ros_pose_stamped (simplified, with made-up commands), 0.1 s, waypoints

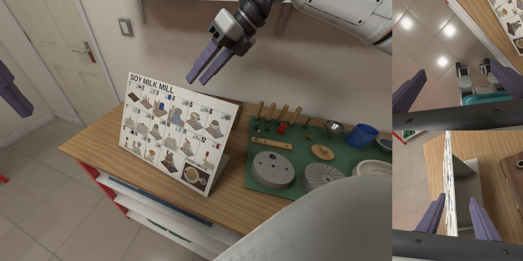R 511 -260 297, 38 47 -79, 25 -88 -40, 48. L 416 145 374, 0 0 -100, 0 -100 0, 128. Base. Head -30 43. Camera 142 -42 495, 63 -37 -68, -50 -87 0
right_pose: {position: {x: 0.5113, y: -0.2604, z: 0.2970}, orientation: {x: -0.944, y: -0.078, z: -0.221, w: 0.232}}
right_gripper: {position: 0.0483}
left_pose: {position: {x: 0.4156, y: 0.1447, z: 0.3740}, orientation: {x: -1.000, y: 0.000, z: -0.001, w: 0.000}}
left_gripper: {position: 0.1280}
base: {forward: 0.0000, left: 0.0000, turn_left: 0.000}
head: {pan: -0.525, tilt: 0.752}

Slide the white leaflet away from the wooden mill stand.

right_pose: {position: {x: 0.5235, y: -0.2489, z: 0.2865}, orientation: {x: -0.908, y: -0.126, z: -0.257, w: 0.305}}
right_gripper: {position: 0.0360}
left_pose: {position: {x: 0.4158, y: 0.1449, z: 0.3738}, orientation: {x: -1.000, y: 0.000, z: -0.001, w: 0.000}}
base: {forward: 0.0000, left: 0.0000, turn_left: 0.001}
head: {pan: -0.517, tilt: 0.752}
